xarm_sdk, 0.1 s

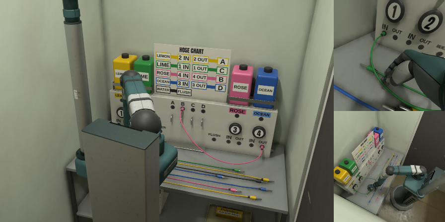R 496 420 27, -8 43 -90, 98 18 0, 4, tips 15 33 124, 15 61 126, 6 43 74. Base. Camera -812 -524 1072, 80 40 -45, 45 -89 1
arm.set_servo_cartesian([496.1, 420.4, 26.9, -179.8, -26.2, 100.4])
arm.set_gripper_position(38)
arm.move_thumb(15.3, 32.7, 124.4)
arm.move_index(15.4, 60.7, 125.7)
arm.move_middle(6.4, 43.3, 74.4)
base.move(0.0, 0.0, 0.0)

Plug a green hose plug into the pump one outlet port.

arm.set_servo_cartesian([496.1, 420.6, 14.7, -179.8, -26.1, 100.4])
arm.set_gripper_position(40)
arm.move_thumb(15.3, 32.4, 124.4)
arm.move_index(15.1, 60.9, 125.7)
